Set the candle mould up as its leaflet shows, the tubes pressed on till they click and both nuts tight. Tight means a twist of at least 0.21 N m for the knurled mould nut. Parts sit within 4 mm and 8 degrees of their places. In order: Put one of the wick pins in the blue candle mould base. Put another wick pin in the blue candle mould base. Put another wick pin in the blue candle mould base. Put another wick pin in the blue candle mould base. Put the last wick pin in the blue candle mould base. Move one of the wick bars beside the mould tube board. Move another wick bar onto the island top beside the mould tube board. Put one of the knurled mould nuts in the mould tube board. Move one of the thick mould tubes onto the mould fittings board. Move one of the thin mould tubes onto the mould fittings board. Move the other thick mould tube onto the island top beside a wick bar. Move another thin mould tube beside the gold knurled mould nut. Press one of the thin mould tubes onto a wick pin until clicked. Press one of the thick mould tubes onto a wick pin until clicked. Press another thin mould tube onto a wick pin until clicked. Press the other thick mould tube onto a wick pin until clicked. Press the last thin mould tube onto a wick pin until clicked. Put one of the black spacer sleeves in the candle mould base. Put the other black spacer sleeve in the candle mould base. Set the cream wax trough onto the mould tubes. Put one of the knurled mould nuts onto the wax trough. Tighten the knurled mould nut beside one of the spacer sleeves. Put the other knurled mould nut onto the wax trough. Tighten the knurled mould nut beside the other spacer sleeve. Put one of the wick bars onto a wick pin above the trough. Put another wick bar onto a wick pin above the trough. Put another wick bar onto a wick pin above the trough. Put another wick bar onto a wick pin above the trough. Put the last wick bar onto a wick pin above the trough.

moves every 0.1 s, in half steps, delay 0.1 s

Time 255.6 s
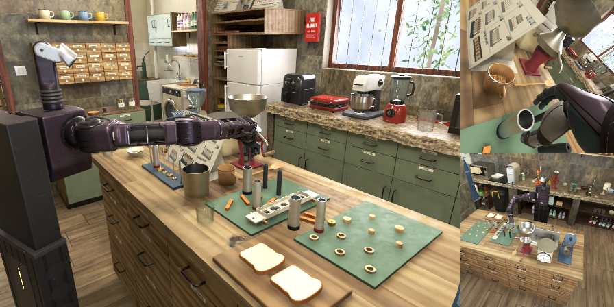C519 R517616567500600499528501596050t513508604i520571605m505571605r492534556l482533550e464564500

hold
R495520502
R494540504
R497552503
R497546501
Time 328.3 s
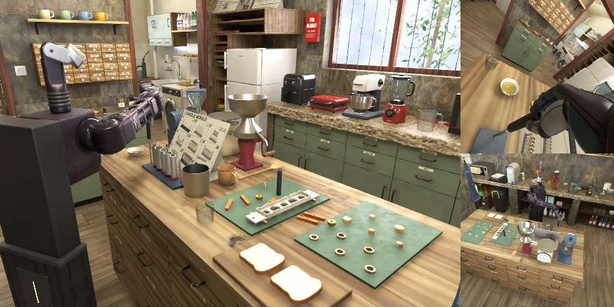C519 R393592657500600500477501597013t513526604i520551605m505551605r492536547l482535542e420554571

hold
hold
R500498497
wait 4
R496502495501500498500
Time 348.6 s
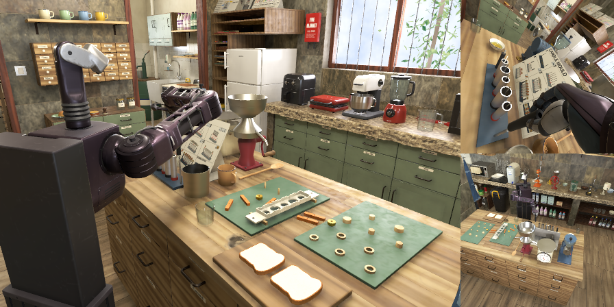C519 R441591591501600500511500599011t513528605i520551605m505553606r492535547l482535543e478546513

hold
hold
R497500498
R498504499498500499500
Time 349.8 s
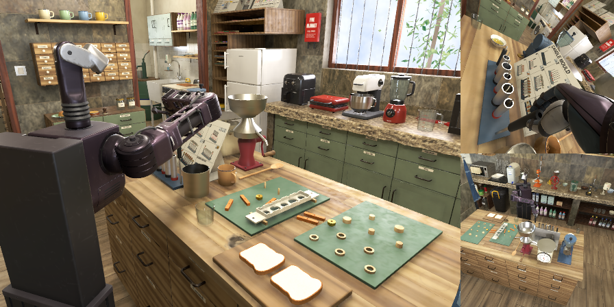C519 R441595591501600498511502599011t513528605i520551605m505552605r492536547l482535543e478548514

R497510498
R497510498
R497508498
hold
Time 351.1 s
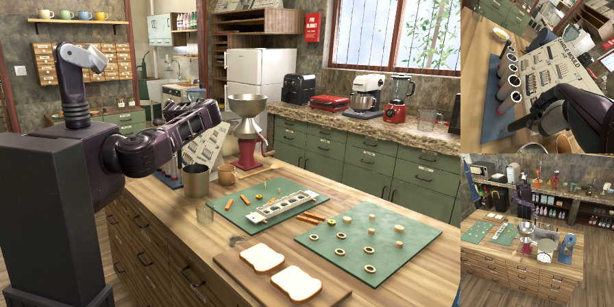C519 R441609591501600498511502599011t513527605i520550605m505552605r492536547l482535543e479554515

R497566500
R497560500501500498500
R500548500
R500532500
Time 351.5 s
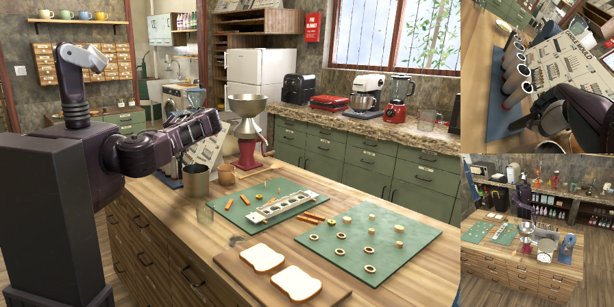C519 R441622591501600498511502599011t513527605i520550605m505552605r492536547l482535543e478562516

R500516500
hold
hold
Rt499516495i500496499m499490496
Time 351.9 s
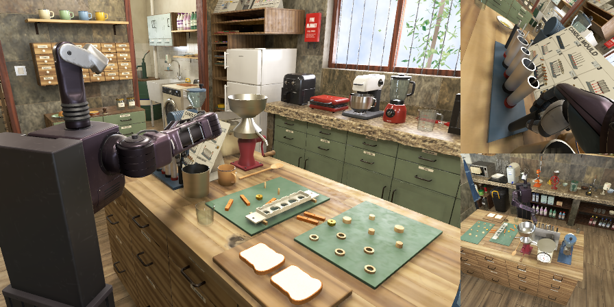C519 R441626591502600498511502599011t513527605i520550605m505552605r492536547l482535543e478565516

hold
Rt500508498i500498500m500495498
Rt500501500i499500500m501500500
R500496500t500498500i499502500m501502500
R498494499t500496500i500505500m500504500
R497478500t500491499i500510500m500509500r500500501l500500501e496480502
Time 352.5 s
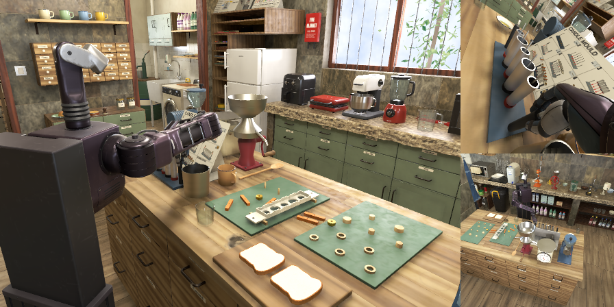C519 R441626591502600498511502599016t513524605i520551605m506553605r492536547l482535543e478565516

R496452499m500507500r500500503l501498502
R504422495500498500500t500496499i500505500r500499504l500498504
R516396487r500497504l500499503
R546406470498494499500m499500500r500498504l500500502
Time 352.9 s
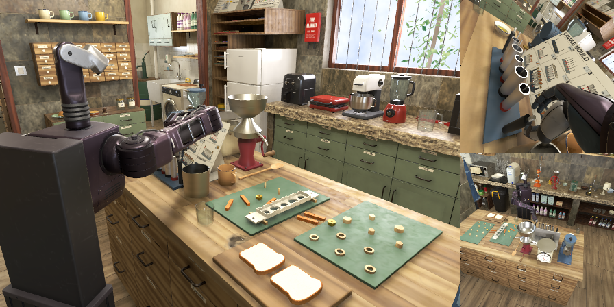C519 R442616591502600498511502599031t513517604i520560605m506561605r492535551l482533546e479559516

R581444452500488500500r500499504l500500501e572472437
R608484437500484500500l500500501e589496420
R620506432499484502500l500500501e590506405
R621512430499484502500l500500501
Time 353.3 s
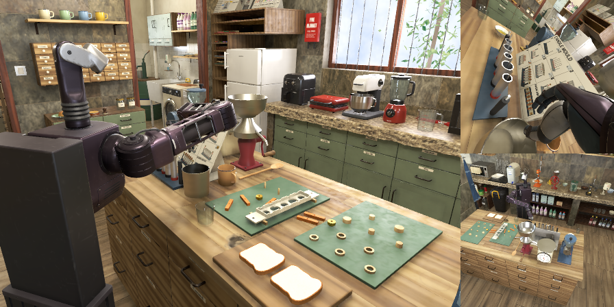C519 R458606582502600499503501600030t513517604i520560605m505561605r492534555l482533548e491553504

R618512430499484502500l501500501
R617512429500484500500l501500501
R618510430500484500500l500500501
R618510430500484500500l500500501e540520407
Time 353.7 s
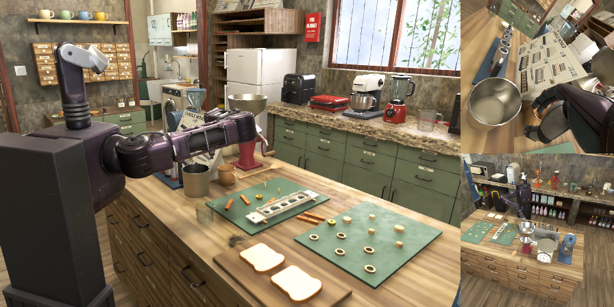C519 R482609568501600499492501600030t513517604i520560605m505561605r492534555l482533549e506557485

R620512432500484500500l500500501e530516417
R617512432500484500500
R617512432500484500500
R616510433500484500500
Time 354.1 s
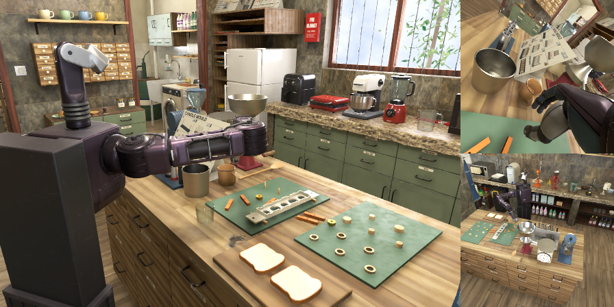C519 R506611555501600499482501598030t513517604i520560605m505561605r492534555l482533550e512561468

R613512434500484500500
R599510443500486500500
R576506455500490500500
R548502471501494498500
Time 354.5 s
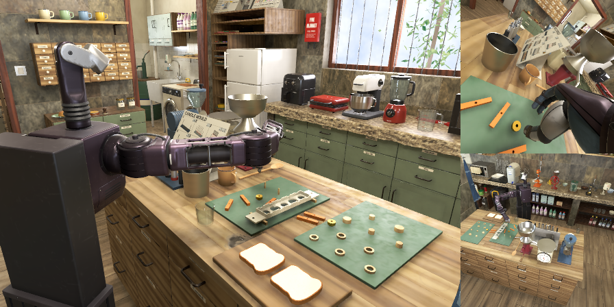C519 R527614543500600500472500596030t513517604i520560605m505561605r492534555l482533550e514566459

R523500487
R504500495498498499500
R497500500
hold
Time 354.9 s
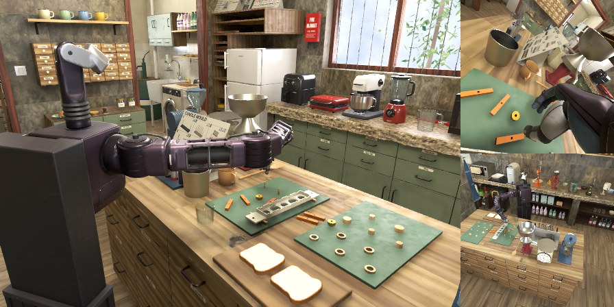C519 R531614540500600500470500595030t513517604i520560605m505561605r492534555l482533550e514566458

hold
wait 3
R499500502
hold
hold
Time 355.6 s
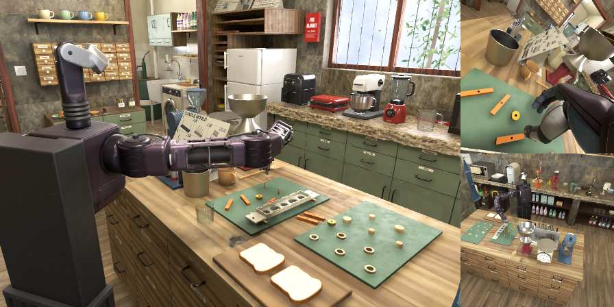C519 R532614540500600500470501595030t513517604i520560605m505561605r492534555l482533550e514566459

hold
hold
B496495504
B488485512
B479474521
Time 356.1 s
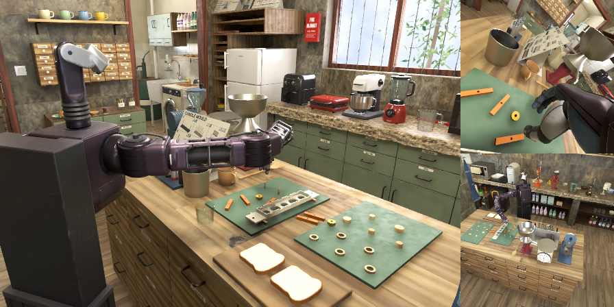C519 R531614541500600499469501595030t513517604i520560605m505561605r492534555l482533550e514567459

B472465528
B467458533
B463452538
B462450540
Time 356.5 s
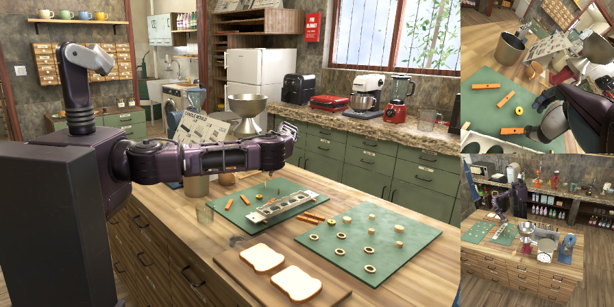C519 R535614535500600500461500592030t513517604i520560605m505561605r492534555l482533550e523567453

B461449541
B463452539
B468458534
B473465528
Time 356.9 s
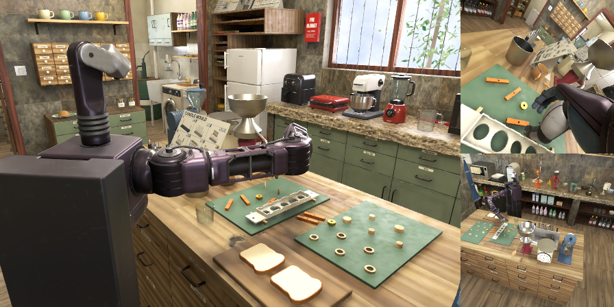C519 R539614528500600500449500586030t513517604i520560605m505561605r492534555l482533550e539567446

B479474521
B487484513
hold
hold
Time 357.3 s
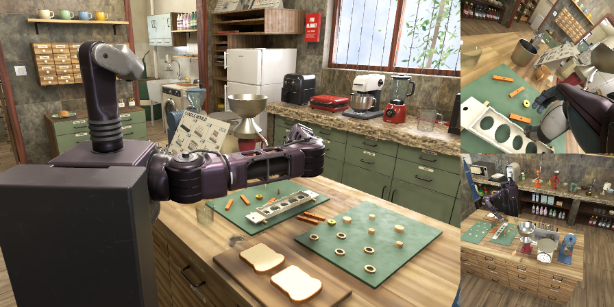C519 R541614526500600500446500584030t513517604i520560605m505561605r492534555l482533550e545566444

hold
hold
hold
hold
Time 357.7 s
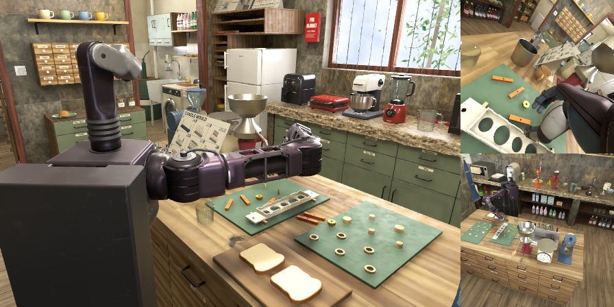C519 R540614527500600500446501584030t513517604i520560605m505561605r492534555l482533550e545566444

hold
hold
R497500500
R499512498e500514500
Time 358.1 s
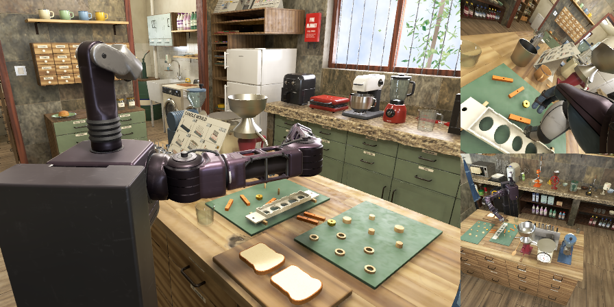C519 R541614527500600500446501584030t513517604i520560605m505561605r492534555l482533550e545567444

R499528498e500530500
R497546500e500544500
R497552500e500546500
R497546500e500544500
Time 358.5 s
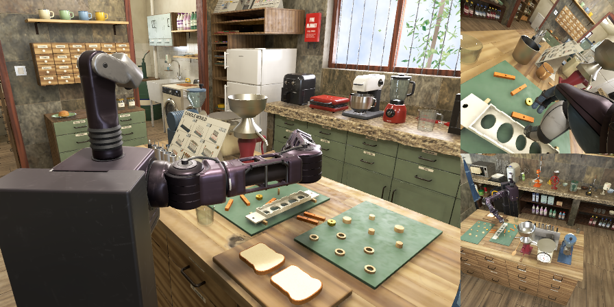C519 R541621527500600499446501584030t513517604i520560605m505561605r492534555l482533550e545571444

R496540498e500542500
R498538497e500542500
R499534498e500540500
R499522498e500534500
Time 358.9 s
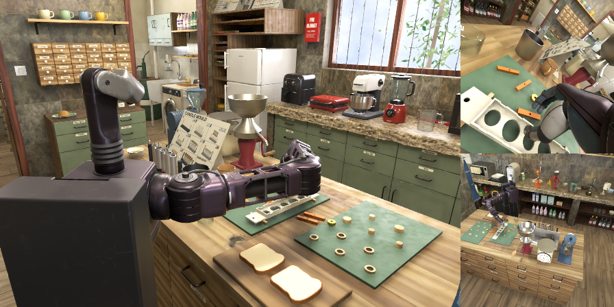C519 R541629527500600500446501584030t513517604i520560605m505561605r492534555l482533550e545580444

hold
hold
hold
hold
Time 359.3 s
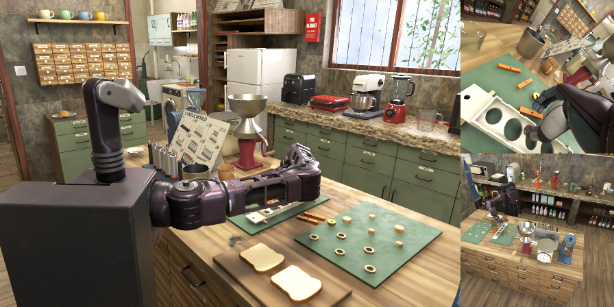C519 R541631527500600500446500584030t513517604i520560605m505561605r492534555l482533550e545584444

hold
R520512510500496500500t500493500i500508500m500508500
R541524522500490500500t500481500i500520500m500520500
R550530527500488500500i500519500
R545528524502490499500
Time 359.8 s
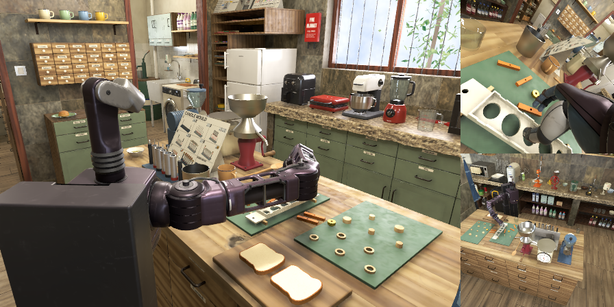C519 R545633529500600499444500583045t513511604i520569606m505569605r492534555l482533550e543585448

R527516513502494499500t500495500
R511506504
hold
hold
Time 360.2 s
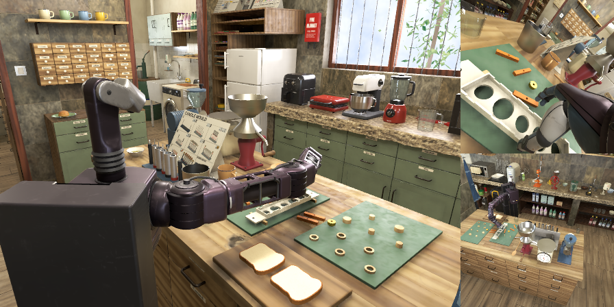C519 R551637532500600500439500580070t513498604i520581605m505580605r492534555l482533550e539588456

hold
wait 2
R498518497
R499536496
R499544496
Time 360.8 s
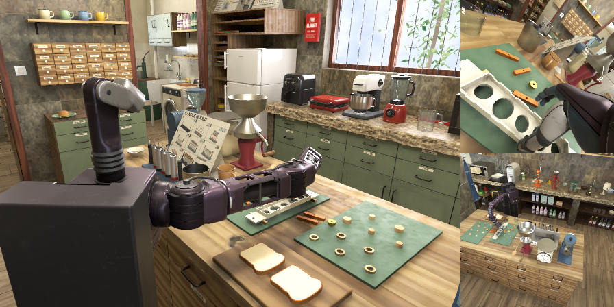C519 R551638532500600500440500580070t513498604i520581605m505580605r492534555l482533550e539588456

R499538498
R497522500
R496508498
hold
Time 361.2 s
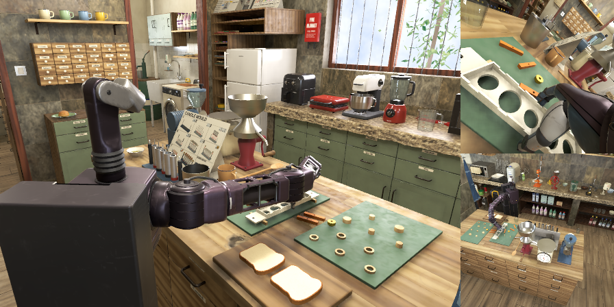C519 R551646532500600500440500580070t513498604i520581605m505580605r492534555l482533550e538592457

hold
hold
Rt500505500i500495500m500495500
hold
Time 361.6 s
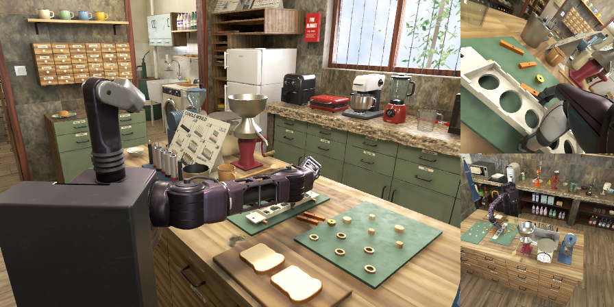C519 R551646532500600500440500580070t513498604i520580605m505580605r492534555l482533550e538592457

Rt500505500i500495500m500495500
Rt500505500i500495500m500495500
Rt500505500i500495500m500495500
Rt500505500i500495500m500495500
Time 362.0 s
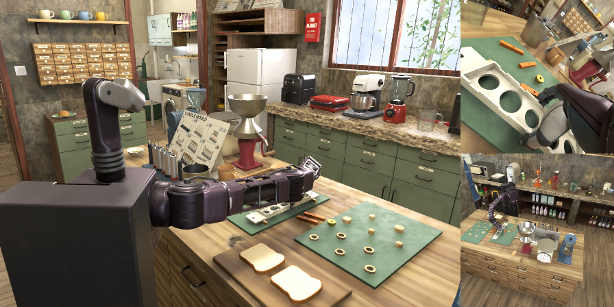C519 R551646532500600500440500580057t513504605i520574605m505574605r492534555l482533550e538592457

Rt500505500i500497500m500498500
Rt501520499i499491500m500492499r500500498l500500499
Rt502533494i499485499m500485497l500500498
Rt502537491i499482498m500483496r500500497l501500498
Rt502537491i499480498m500481496l501501498
Ri498480497r500500498l501501498
Rr500500498l500500498
Rr500500498l500500498
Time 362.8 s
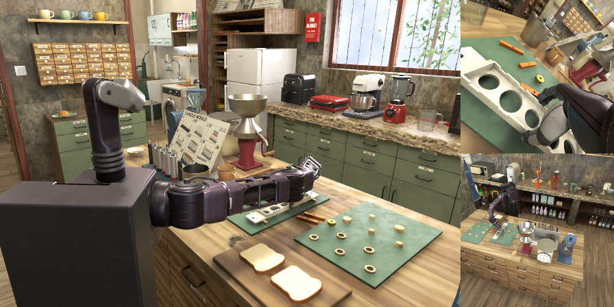C519 R551646532500600500440500580052t513507605i520572605m505572605r492534552l483534547e538592457

hold
R499494498t503537490r500500498l500500498
R494466499
R486436501500504500500
R453416507500512500500r500501499l500501499e520454470
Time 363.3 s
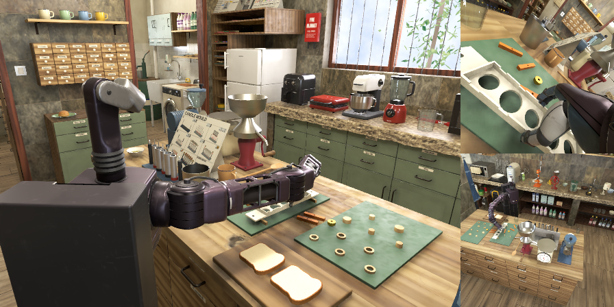C519 R550641532500600500440500580052t513507605i520572605m505572605r492534549l482534544e539589456

R418416516500524500500
R385430523500532500500
R370448526500536500500
R363456530501538502500r499501499l500501499e493466510
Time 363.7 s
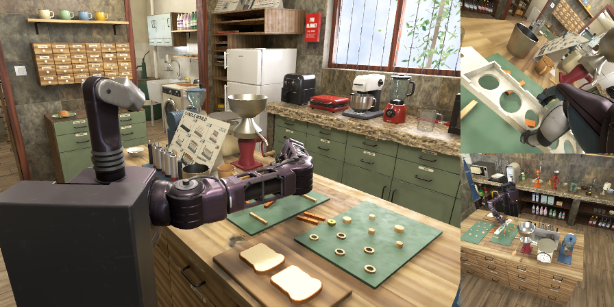C519 R535628536501600500453501589052t513507605i520572605m505572605r492535548l482535543e541583451

R363458530501540502500e481462529
R363458530501540502500e471460541
R364460528500538503500e459458555
R363458530500538503500e446454565
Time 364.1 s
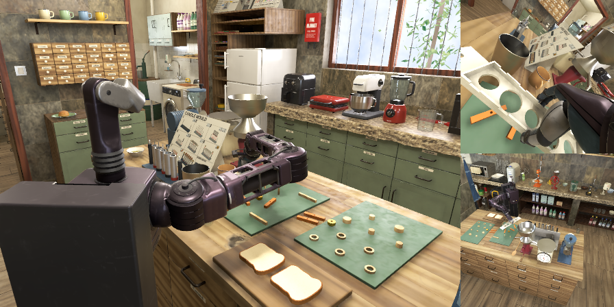C519 R509621542501600500478500597052t513507605i520572605m505572605r491535547l482535542e538576455

R363458530501540502500
R369460528501538502500
R375464526501536502500
R398468521500530500500
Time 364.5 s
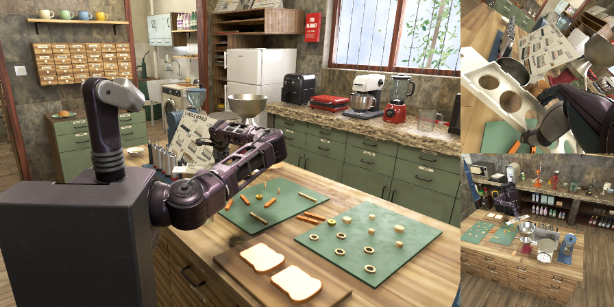C519 R483613548500600500503500600052t513507605i520572605m505572605r491535547l482535542e526567469

R422476516500522500500e434474542
R458486507500512500500
R483494500
hold
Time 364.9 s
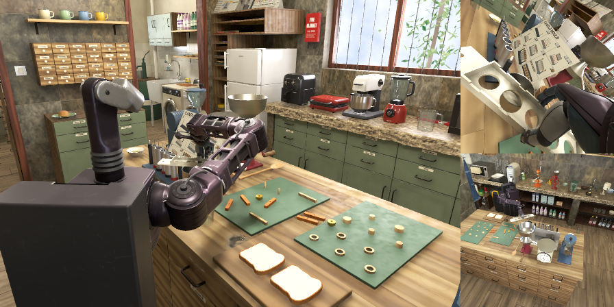C519 R470609551500600500516500599052t513507605i520572605m505572605r491535547l482535542e514562478

hold
hold
R496494498
R498482497e500482500
R498464497500502500500e500464500
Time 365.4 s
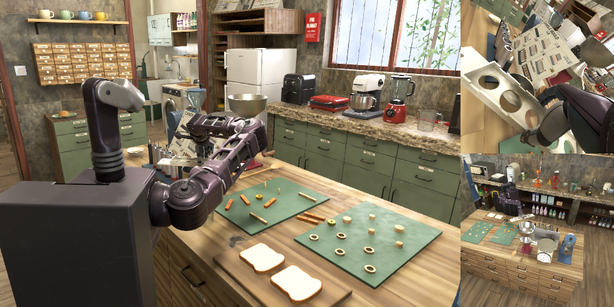C519 R470609551500600500516500599052t513507605i520572605m505572605r491535547l482535542e513562478

R498448497e500450500
R498440497e500448500
R499438498e499446498
R499448498e500452500
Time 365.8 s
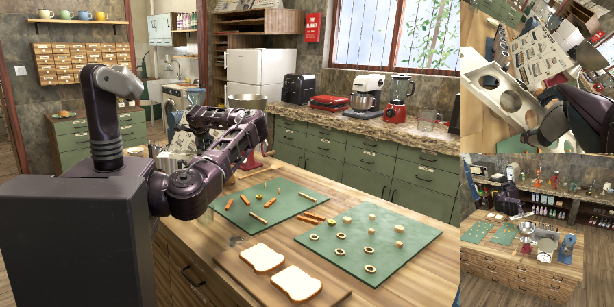C519 R470599551499600500517500599052t513507605i520572605m505572605r491535547l482535542e513551478

R499454498e500454500
R496458498e501456502
R498470497e501464502
hold
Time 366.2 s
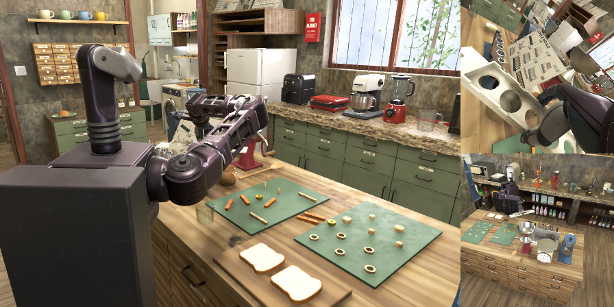C519 R470591551500600500517500599052t513507605i520572605m505572605r491535547l482535542e513544478

hold
hold
R497496500
hold
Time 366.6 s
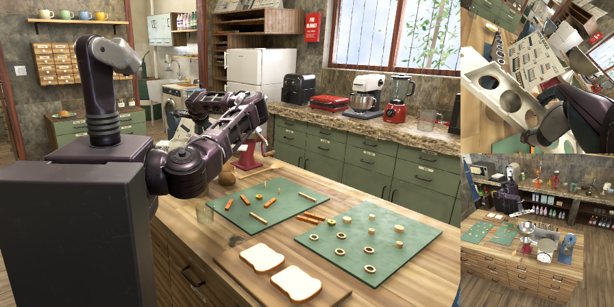C519 R470590551500600500517500599052t513507605i520572605m505572605r491535547l482535542e513542478

hold
B501503498
B503508495
B505514492
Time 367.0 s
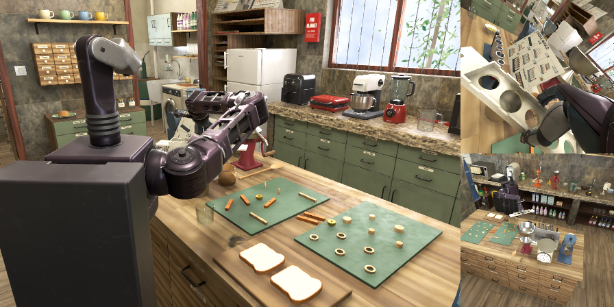C519 R471589551499600500517500599052t513507605i520572605m505572605r491535547l482535542e513542478

B506520488
B508527484
B511533481
B513538478
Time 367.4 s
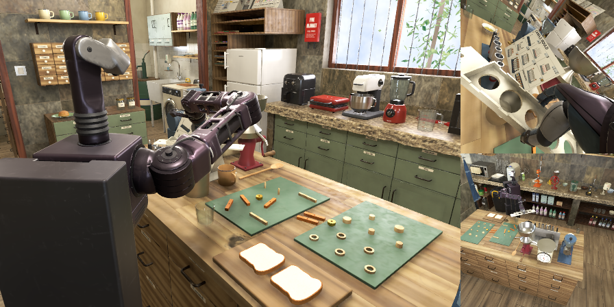C519 R467589553499600500521500598052t513507605i520572605m505572605r491535547l482535542e507542478

B514543475
B516547472
B518552469
B519556467
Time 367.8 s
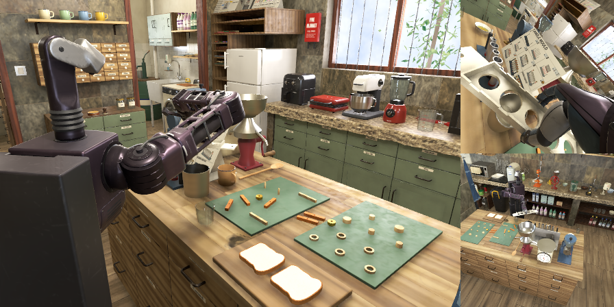C519 R460589558500600500529500596052t513507605i520572605m505572605r491535547l482535542e495542480

B521560464
B522563463
B523565462
B523567460
